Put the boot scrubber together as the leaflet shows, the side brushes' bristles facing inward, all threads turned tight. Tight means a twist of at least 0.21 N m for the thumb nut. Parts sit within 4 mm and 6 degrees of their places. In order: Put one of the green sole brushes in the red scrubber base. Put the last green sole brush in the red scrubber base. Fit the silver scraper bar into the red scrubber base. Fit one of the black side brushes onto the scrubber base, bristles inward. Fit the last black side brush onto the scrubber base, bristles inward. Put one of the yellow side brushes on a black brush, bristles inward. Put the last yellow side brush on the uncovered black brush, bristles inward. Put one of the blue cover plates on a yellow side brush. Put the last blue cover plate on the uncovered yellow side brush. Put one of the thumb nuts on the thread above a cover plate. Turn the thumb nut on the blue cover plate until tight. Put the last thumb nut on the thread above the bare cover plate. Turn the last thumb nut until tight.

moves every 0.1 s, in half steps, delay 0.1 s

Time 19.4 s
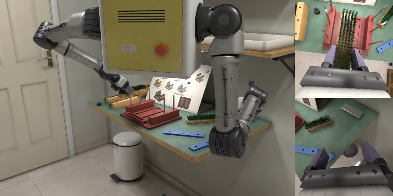C518 R609626567502564576600500497094e564612465 L473621634552575541562500421043e384537592

L564580549e565586527
L559576548e565584519
L555572547e562580511
L544558536502500500500e551566503
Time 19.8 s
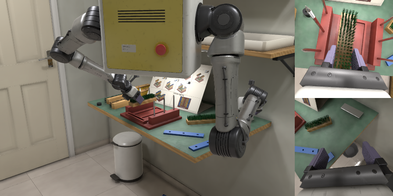C518 R609626567503564576600500497094e564612465 L486637644552575541562500421043e398555598

L530540526e536546499
L512520514e520522499
L503506508e506508499
hold
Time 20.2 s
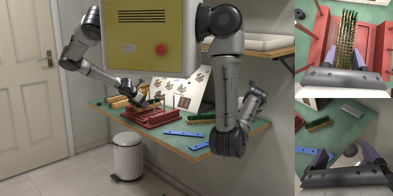C518 R609626567503564576600500497094e564612465 L492645649552574542562501421043e407565599

hold
L500510500500500498500
L498524502e506524487
L498528500500500498500e506528485
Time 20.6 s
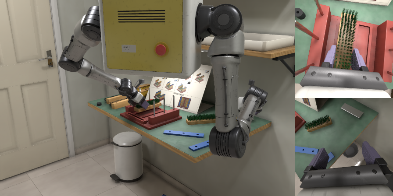C518 R609626567502564576600500497094e564612465 L492647649553574542562500421043e407566599

L500524500e506524487
L500522502e507520491
L500520502e507518491
L500512500
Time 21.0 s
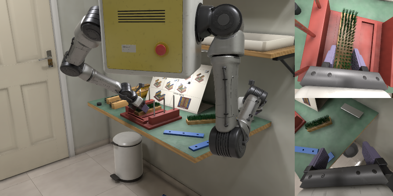C518 R609626567502564576600500497094e564612465 L492652649553574541562500421043e409571596

hold
hold
L500502500500500500515
hold
hold
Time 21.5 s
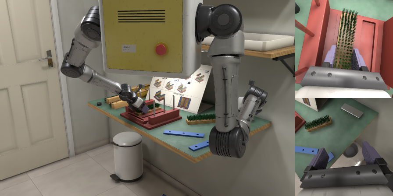C518 R609626567502564576600500497094e564612465 L492653649553574542562500421043e409572596

hold
hold
hold
L498496498
L491480491
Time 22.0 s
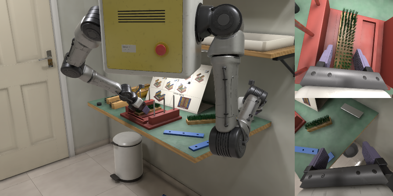C518 R609626567502564576600500497094e564612465 L492653649553574542562500421058e410572596

L484458486500500500508e463484485
L485432482500502500500e456472488
L501416482500504500500
L537414493500508500500
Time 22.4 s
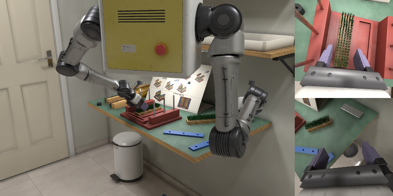C518 R609626567502564576600500497094e564612465 L489645646553574541562500421064e403569593

L571424502500510500500
L589432503500512500500
L593436499498514500500e551486543
L595444486500516500500e557488542
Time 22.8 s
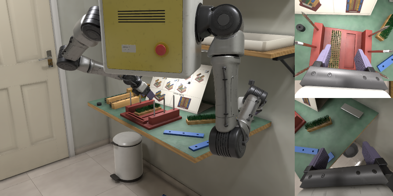C518 R609626567503564576600500497094e564612465 L502628646556574538556500417066e406564599

L598450476500520500500
L600464461500522500500
L598472452500524500500
L597482442500526500500
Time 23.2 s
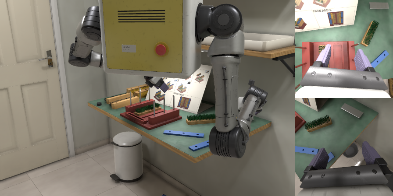C518 R609626567503564576600500497094e564612465 L519619642559574531546500411066e418563607

L594488438500526500500e570506522
L592502436500526500500e575508517
L588520439500526500500e576516509
L575548447500522500500e572530498
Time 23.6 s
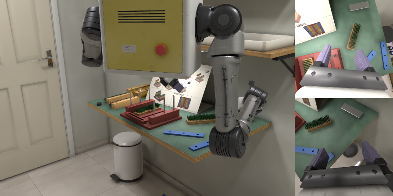C518 R609626567503564576600500497094e564612465 L542615629564574518526500404066e433565611

L557574458500516500500e561538487
L533590473500510500500e546542481
L516592488e533538477
L503576495
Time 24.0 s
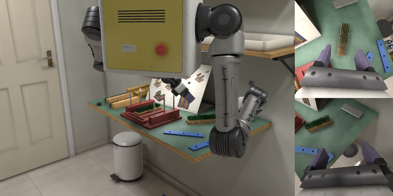C518 R609626567503564576600500497094e564612465 L555627620566574510514500401066e446572610

L500550498
L498528502
hold
hold
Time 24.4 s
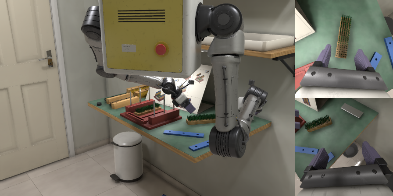C518 R609626567502564576600500497094e564612465 L556641619566574509514500401066e450577606

hold
L508514501
L516530502
L524542501
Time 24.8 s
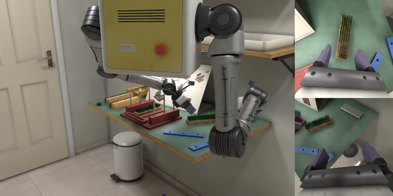C518 R609626567502564576600500497094e564612465 L557644619566574509514500401066e451577606

L527548502
L525544505
L521538503
L514530502
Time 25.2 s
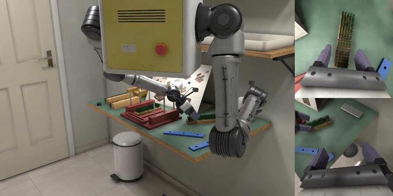C518 R609626567503564576600500497094e564612465 L562653620566574509514500401066e459581603

L512524500
L507512503
hold
hold
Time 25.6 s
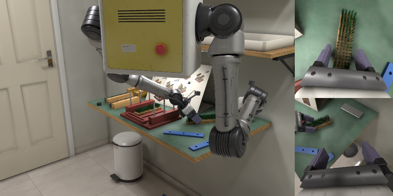C518 R609626567503564576600500497094e564612465 L564657620566574509514500401066e464582602

L500500500500498500466
hold
L500500498500500500500
hold
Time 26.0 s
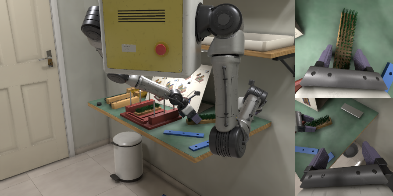C518 R609626567502564576600500497094e564612465 L564657620566574510514500401057e464583601

hold
hold
L500496500
L500476500
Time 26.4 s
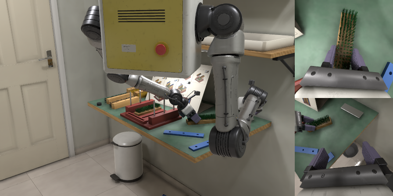C518 R609626567502564576600500497094e564612465 L564657620566574510514500401043e464582601

L500450500e479482519
L490422501500498500500e459474526
L473406498500496500500e441472525
L453404495500494498500e424474519
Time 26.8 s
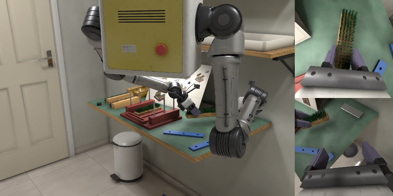C518 R609626567502564576600500497094e564612465 L563645620566575511515501401043e459580604

L438410493500490498500e415476514
L428412492500488500500
L424414495500488500500
L419420501498486500500
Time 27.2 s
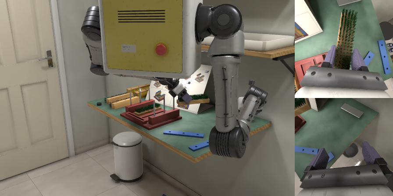C518 R609626567502564576600500497094e564612465 L549625619565574516523501403043e442574608

L413430511498482500500
L406444522500476500500e409468489
L400460533500474500500e409466483
L397480543500470498500e413470474
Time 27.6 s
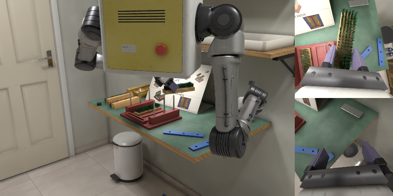C518 R609626567502564576600500497094e564612465 L533612621562575524535501406043e423567606

L398500551500470500500
L408532550500472500500
L421560544500474500500
L443588528500480500500
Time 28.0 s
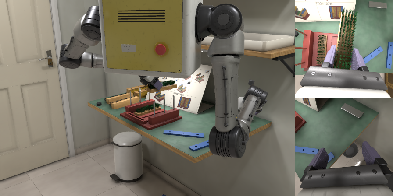C518 R609626567502564576600500497094e564612465 L511612630556574536554500416043e406563600

L466602517500488500500e501536476
L487606508e516542482
L496600503e524546482
L500580498e520540485
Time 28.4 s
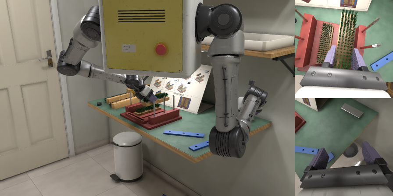C518 R609626567502564576600500497094e564612465 L503635635552575541562500421043e405570594

L500554498e515526490
L500526500
hold
L500500500
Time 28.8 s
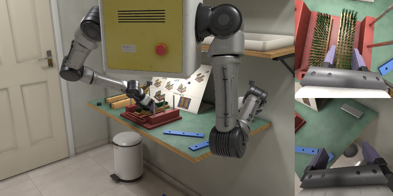C518 R609626567502564576600500497094e564612465 L503645635552575541562500421043e408576592

hold
L500500502
L500512502502500498500
L500524502e505526479
L500528500e506530475
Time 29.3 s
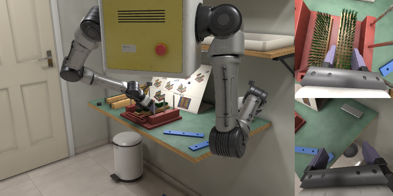C518 R609626567502564576600500497094e564612465 L503646635553574542562500421043e409577592

L500524498e507524481
L500520500e506520485
L498520500e506518487
L498512500
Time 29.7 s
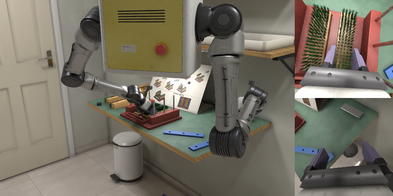C518 R609626567502564576600500497094e564612465 L503652635553574542562500421043e410582587

L500504500
hold
hold
L502502500500500500515
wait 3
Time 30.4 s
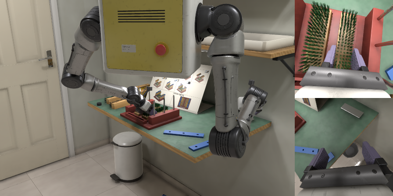C518 R609626567502564576600500497094e564612465 L503653635553574542562500421043e411583587

hold
L500500500
L498496500
L493476497e487496494
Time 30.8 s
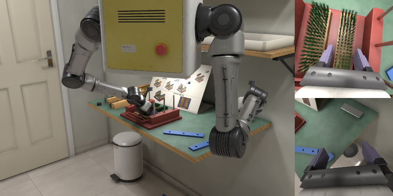C518 R609626567502564576600500497094e564612465 L503653635553574542562500421058e411583586

L489452495e474490490
L480426501502496498500e461476494
L473408512503492495500e454460503
L466402529505490493500
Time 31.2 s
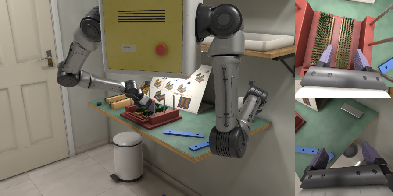C518 R609626567502564576600500497094e564612465 L500641635553573543563500423058e406581585

L462404544507486491500
L463408550509484491500
L466418547509486493500
L473436538507488495500
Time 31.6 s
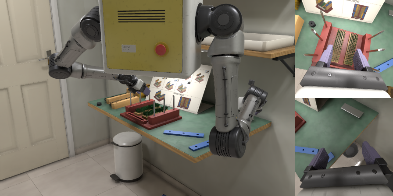C518 R609626567502564576600500497094e564612465 L492621643552567552571500429058e397571586

L480454527505492495500
L490476514
hold
hold
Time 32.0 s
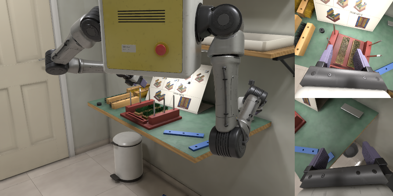C518 R609626567502564576600500497094e564612465 L488613648551564557574501433058e393567586

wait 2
B500501501
B504508509
B512520525
B520533542
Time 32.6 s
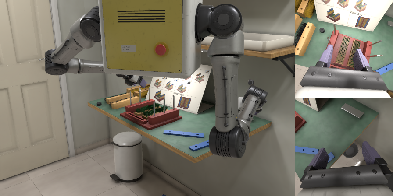C518 R608626568502565576600500498094e563612466 L487613648551564557575500433058e392567586

B526543554
B530547559
B532544558
B529536550
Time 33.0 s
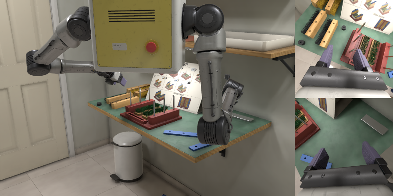C518 R588626594492564576600500510094e556612490 L458613658543564563582501443058e368567583

B521525536
B511512518
hold
hold
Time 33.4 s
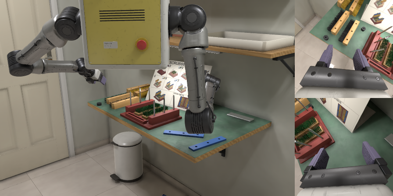C518 R564626621482564574597500523094e549612509 L427613667535564568589501454058e352567581

hold
hold
hold
hold
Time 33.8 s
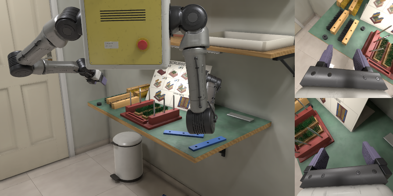C518 R566626619482564574597500523094e549612509 L428613666535564568589501454058e353567581

hold
L500500500
hold
hold
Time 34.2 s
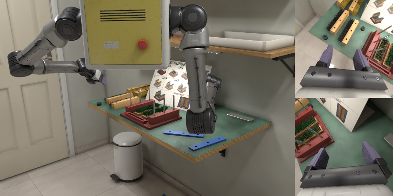C518 R566626619482564574597500523094e549612509 L428613666535564568589501454058e353567581

R520504501500496500474
R545510502500492500500
R573516502502486500500
R587520502502482500500
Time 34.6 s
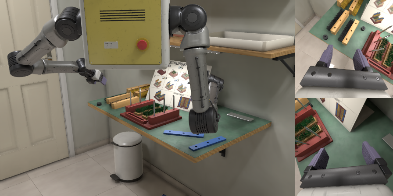C518 R570627620480564574597500526094e554612509 L428613666535564568589501454058e353567581

R597522500502480500500
R599522502500480502500
R601522502500480502500
R603522501502480500500
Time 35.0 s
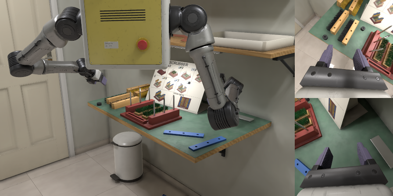C518 R587631620471563572593500537069e573608512 L428613666535564568589501454058e353567581

R601524502502480500500
R601524502500480500500
R601522502500482500500
R601522502502482500500
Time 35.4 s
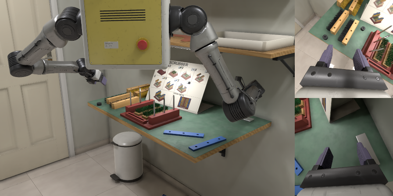C518 R612637621459562566585500553068e589602520 L428613666535564568589501454058e353567581

R595524500502482500500
R587522500500482500500
R567516500500486500500
R546512499500492500500
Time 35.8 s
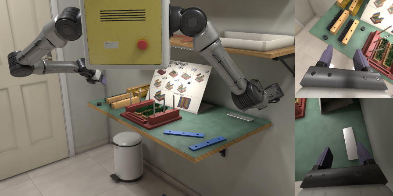C518 R632641621450561561577500564068e601594534 L428613666535564568589501454058e353567581

R522508499498496500500
R506504499
hold
hold
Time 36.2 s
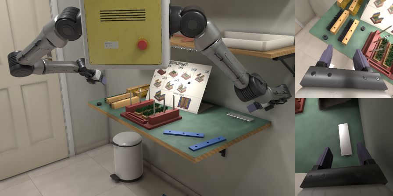C518 R638643621447561559574500567068e605590542 L428613666535564568589501454058e353567581

R495516505
R490530512
R484542518
R483548521500498498500
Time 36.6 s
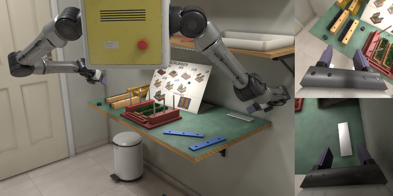C518 R637646622447561559574500567068e604591544 L429613666535564568589501454058e353567581

R483546521
R486538518
R490530512500500500500
R491524509
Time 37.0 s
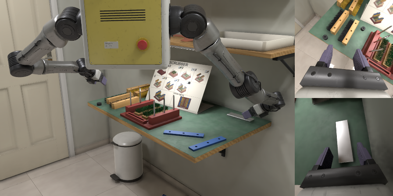C518 R634655627447562558574500568068e602590553 L428613666535564568589501454058e353567581

R495514505
hold
hold
R502500500500500500466
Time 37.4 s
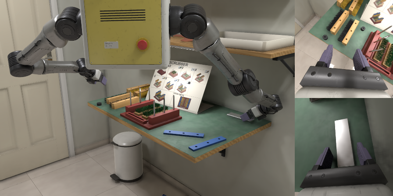C518 R632658628447561558574500568068e602589557 L428613666535564568589501454058e353567581

hold
hold
hold
hold
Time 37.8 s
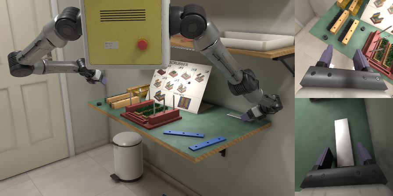C518 R633658628447561558574500568066e602589557 L428613666535564568589501454058e353567581

hold
hold
hold
R500496500
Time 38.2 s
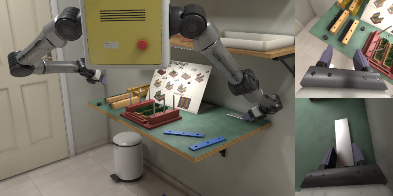C518 R633658628447561558574500568046e602589557 L428613666535564568589501454058e353567581

R500476500
R498452500 L502500500500502500478
R488432500503498495500 L514496496498506500500
R472422500505496491500 L527494492494512501500
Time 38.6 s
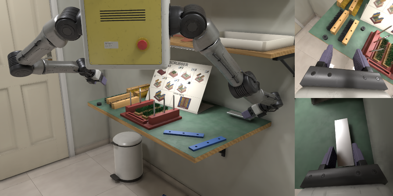C518 R632655628447562558574500568045e601591551 L428613666535564568589501454058e353567581

R442428502510490486500 L545488488490520501500
R414438506515484480500 L560486483488526502500
R398446509519482475500 L570482482486532502500
R398448507519482475500 L574482479486534502500
